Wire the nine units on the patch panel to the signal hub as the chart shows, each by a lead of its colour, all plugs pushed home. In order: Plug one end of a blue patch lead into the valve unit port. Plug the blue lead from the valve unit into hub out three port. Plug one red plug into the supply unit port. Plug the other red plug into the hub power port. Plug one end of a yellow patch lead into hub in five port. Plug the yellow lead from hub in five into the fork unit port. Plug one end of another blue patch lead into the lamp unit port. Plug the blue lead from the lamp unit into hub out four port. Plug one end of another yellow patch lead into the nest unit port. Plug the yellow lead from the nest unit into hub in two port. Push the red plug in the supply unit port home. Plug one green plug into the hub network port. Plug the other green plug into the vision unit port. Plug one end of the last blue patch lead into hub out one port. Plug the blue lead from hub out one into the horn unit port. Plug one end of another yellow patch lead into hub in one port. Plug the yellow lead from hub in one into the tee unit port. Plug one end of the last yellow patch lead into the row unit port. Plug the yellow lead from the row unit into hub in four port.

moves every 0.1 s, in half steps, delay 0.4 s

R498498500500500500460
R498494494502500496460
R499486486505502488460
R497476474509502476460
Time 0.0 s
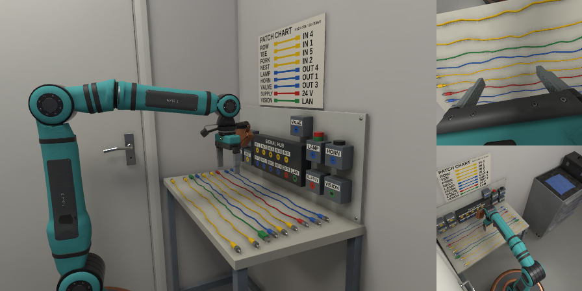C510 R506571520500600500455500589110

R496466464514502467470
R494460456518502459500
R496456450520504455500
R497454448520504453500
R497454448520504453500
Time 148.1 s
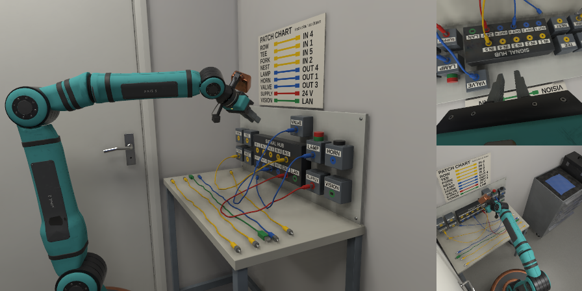C510 R532528533567559545445500583022

R510628581500494500500
R519636567
R523640555502496500500
R526642549502496500500
R528644545
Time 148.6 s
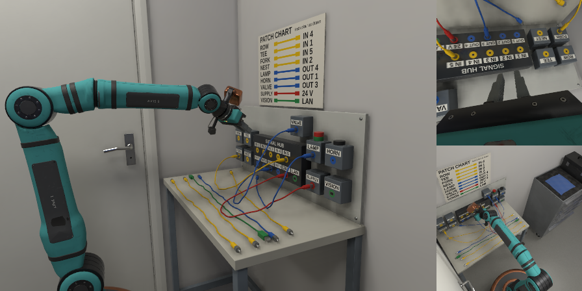C510 R528544555564558549439500579022

R528644545500496500500
R530642546
R532630544
R534608538
R531582530
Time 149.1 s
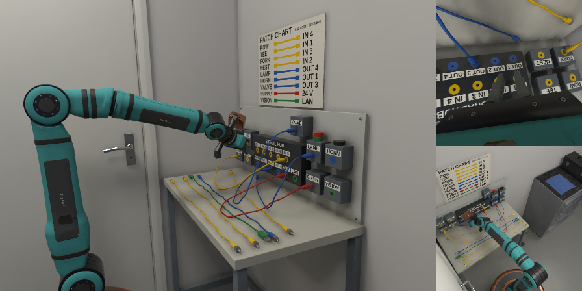C510 R533571566563558551437499578022

R523560521
R513542513
R508530506
R502518502
hold
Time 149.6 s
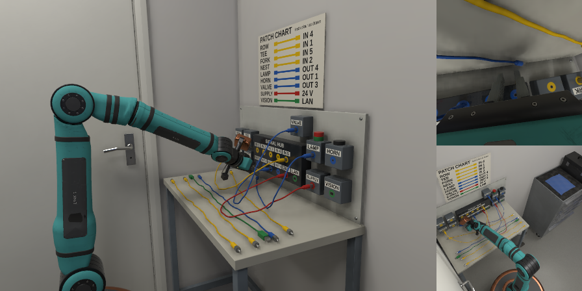C510 R539593573563558552436500577022

hold
R498500500
hold
R498498500500500500478
hold
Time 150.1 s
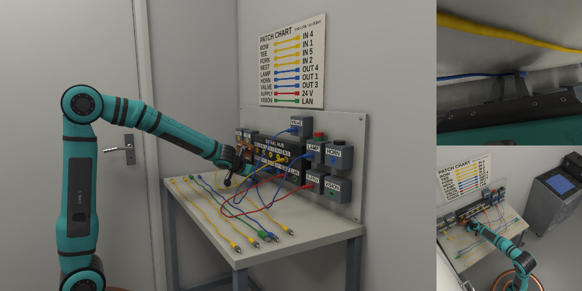C510 R540598575563558552436500577022

hold
hold
hold
hold
hold
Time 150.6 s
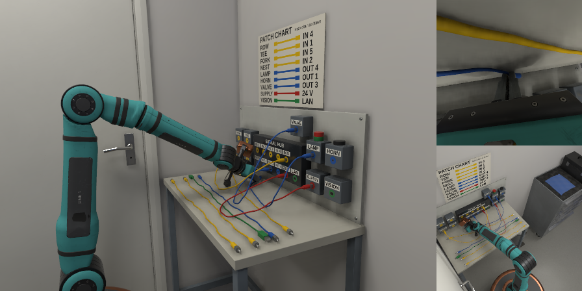C510 R540598575563558552436500577003

hold
R500498498
hold
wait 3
R490488496
R480478491
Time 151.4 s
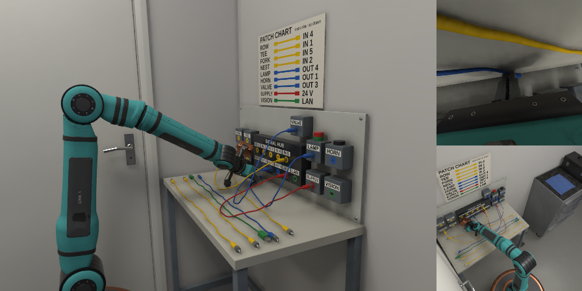C510 R541598575562558552436500577003

R469476484
R463482480
R461496480
R465506482
R473512487
R480512491500500500523
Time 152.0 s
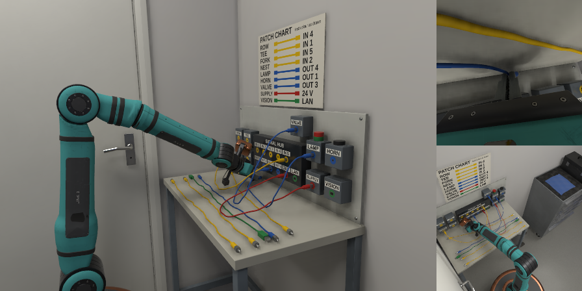C510 R537596573563558552436500577003

R488508493
hold
hold
hold
R498488500
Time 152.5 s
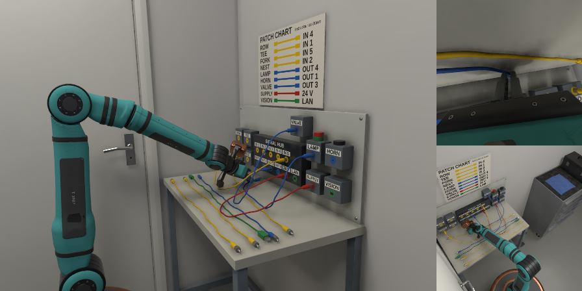C510 R533598570563558552436500577027

R498480500
R498476500
R498480500
R498486500
hold
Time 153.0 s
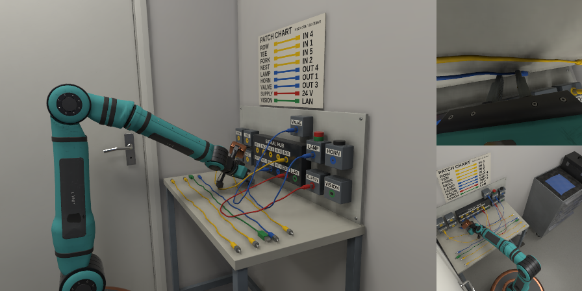C510 R532597570563558552437500577026

hold
hold
hold
hold
hold
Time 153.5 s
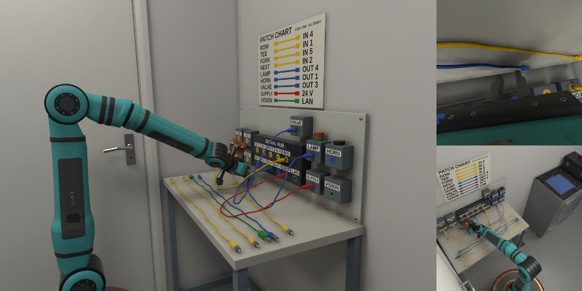C510 R532595570563558552436500577026

hold
hold
hold
hold
hold
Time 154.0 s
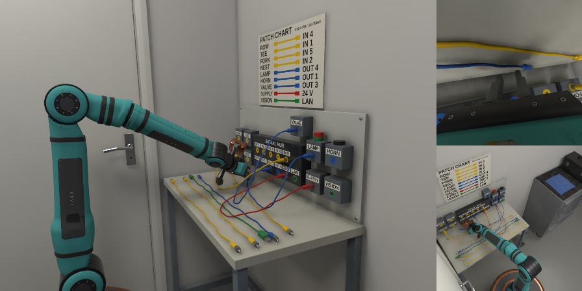C510 R532595570563558552436500577026

hold
hold
hold
R498494510500490498500
R493490522500478498500
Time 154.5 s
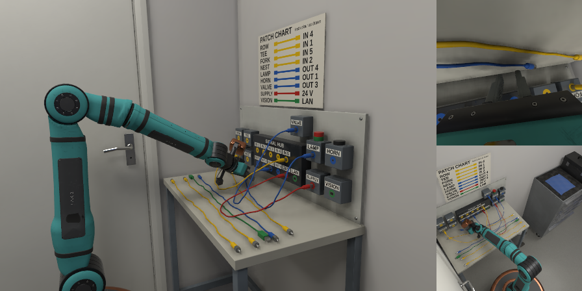C510 R532595570563558552436500577026

R490486536500464498500
R486484547502454500500
R483482551502448500500
R485484551502448498500
R490496550502456498500
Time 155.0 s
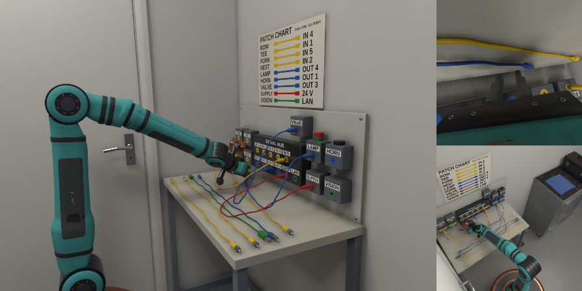C510 R532594573559558557431500572026

R496510544502468498500
R498522534
R499530522
R500528510
R500522504
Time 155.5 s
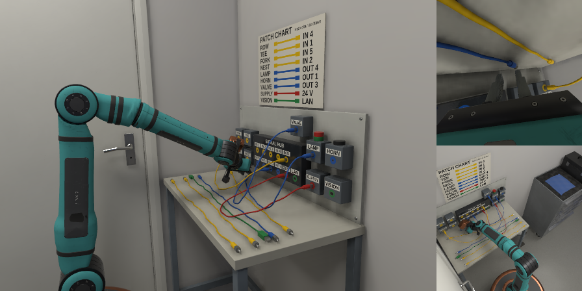C510 R530593582540557572413500548026

R500514500
hold
R498502500
hold
R498498500500500500474
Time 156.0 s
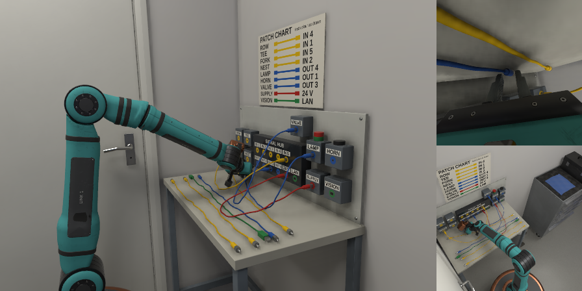C510 R530598585537557573411500545026

hold
hold
hold
hold
hold
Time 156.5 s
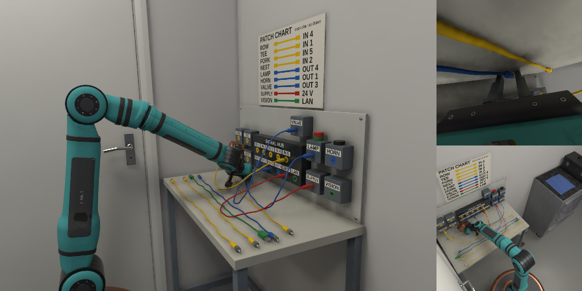C510 R530598585537557573411500545013

R491472486
R485446473
R476406459500502500500
R470380450
R473364443498506500500
R479362433498510500500
R494382420498520500500
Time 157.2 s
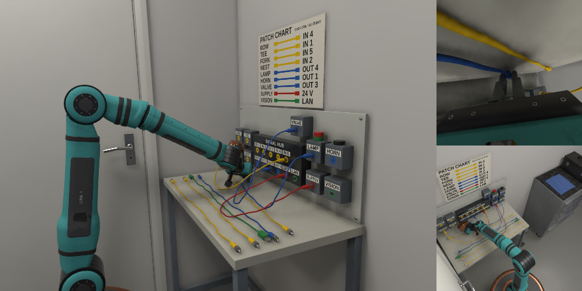C510 R529595583537557573411500545012

R509412408500532502500
R523442399500544500500
R531464393500552500500
R537478390498556500500
R539488390498556500500
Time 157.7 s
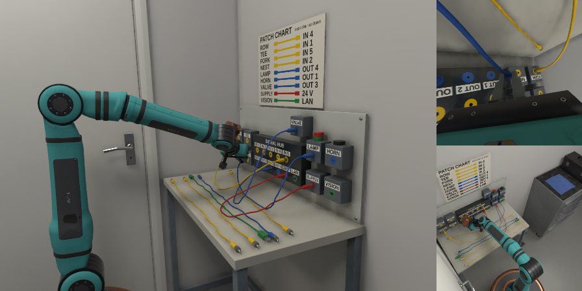C510 R525571571541557571414500550012

R541496394498556500500
R543502400498556500500
R547512406498550500500
R548520414498542498500
R543526434498532498500
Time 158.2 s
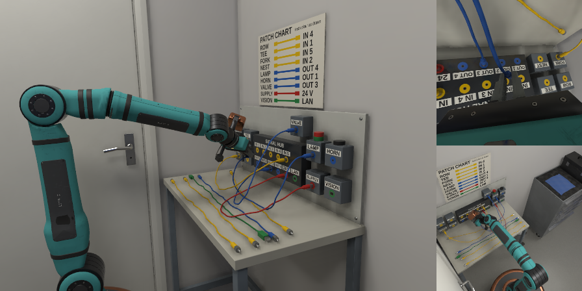C510 R532566552561558554434499575012

R532524454498522498500
R519520475500516500500
R511514487500510500500
hold
hold
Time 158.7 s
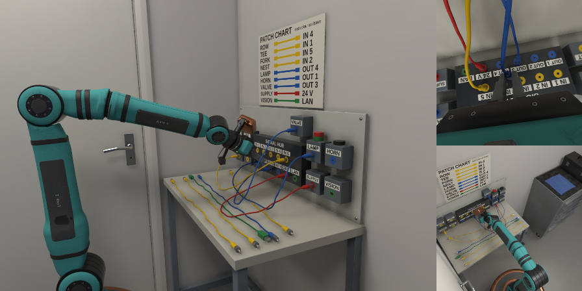C510 R541568536573559534458500591012

hold
hold
hold
hold
hold
